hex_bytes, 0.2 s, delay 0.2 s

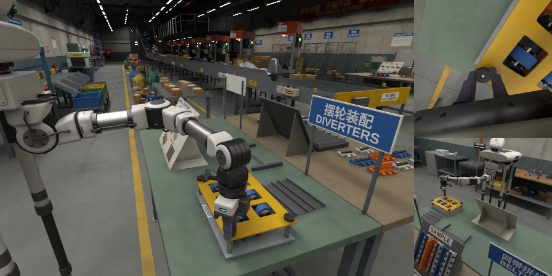R 59 448 476, 0 100 0, 46 0 89, 27. Base. Camera 534, 0 36 93, 100 1 0

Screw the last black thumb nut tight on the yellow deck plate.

800800800800800800A7E800800800
